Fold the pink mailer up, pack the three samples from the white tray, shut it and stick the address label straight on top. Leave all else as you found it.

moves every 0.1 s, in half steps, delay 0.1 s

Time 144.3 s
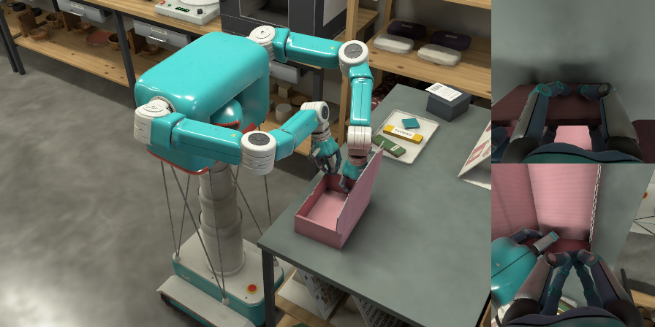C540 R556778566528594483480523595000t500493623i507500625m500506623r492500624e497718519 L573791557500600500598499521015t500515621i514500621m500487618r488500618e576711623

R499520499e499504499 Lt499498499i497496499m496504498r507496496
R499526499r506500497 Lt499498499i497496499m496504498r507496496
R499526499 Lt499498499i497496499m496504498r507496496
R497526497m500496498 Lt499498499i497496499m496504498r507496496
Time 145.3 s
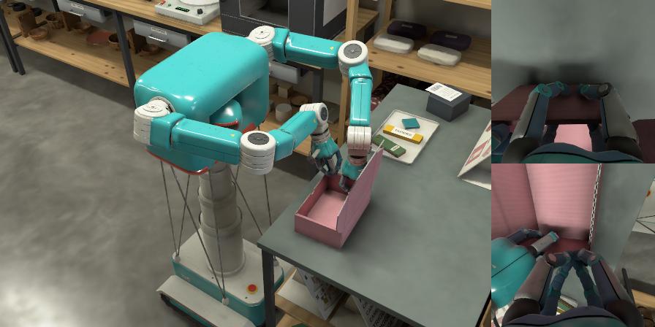C540 R556779566530594483480523595000t500493623i508500624m500504622r492500622e497718518 L573792557501600501598499521015t500515621i514500621m500487618r488500618e576711623

Ri494500496 Lt500502500i502500500m500498500r498500500
Lt500503500i503500500m500497500r497500500
Rr505500499 Lt500504500i504500500m500496500r496500500
Rr504500499 Lt500507501i509500501m500492502r492500502
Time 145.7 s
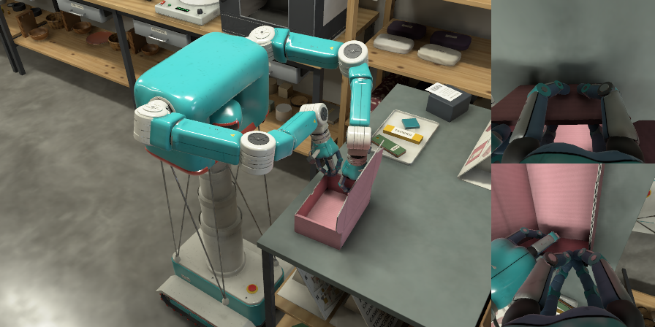C540 R556779566530594483480523595000t500493623i508500624m500504622r492500622e497718518 L572792557500600501598499521020t500518621i516500621m500484618r485500619e576711623

Lt500507501i509500501m500491503r492500503
Ri494500497m500498499 Lt500506501i507500501m500493503r493500503
Li504500501m500496503r495500503
R497522500r504500499 Lt500502501m500497502r496500502
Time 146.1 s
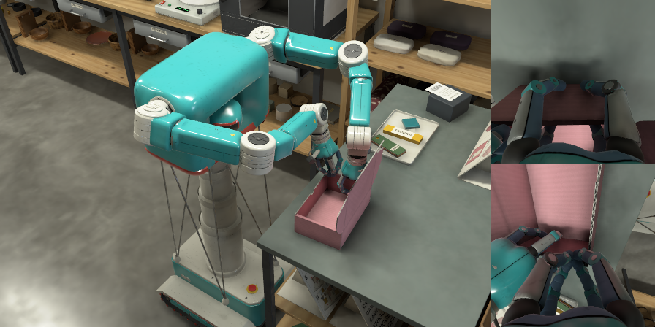C540 R556779566530594483480523595000t500493623i508500624m500504621r492500622e497718518 L572792557500600501598499521035t500525622i524500622m500477621r478500621e576711623

Rt500504498m500498499
R497524500i495500497
Rr503500499
Lr499500500
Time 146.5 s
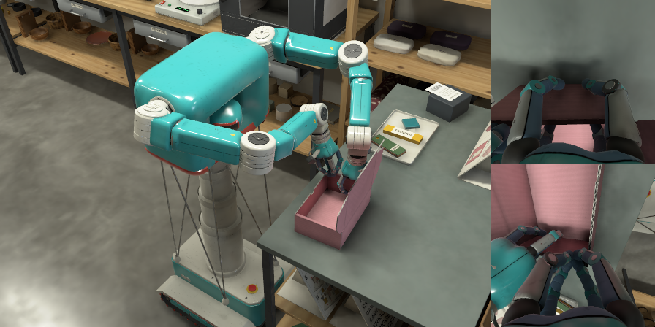C540 R556779566530594483480523595000t500493623i509500623m500504621r491500621e497718519 L572792557500600501598499521039t500527623i526500623m500474623r474500623e576711623

R496526498
Li501500500
R496524498m500499500
Rr503500500
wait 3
Ri495500497 L501498501
Rr502500500
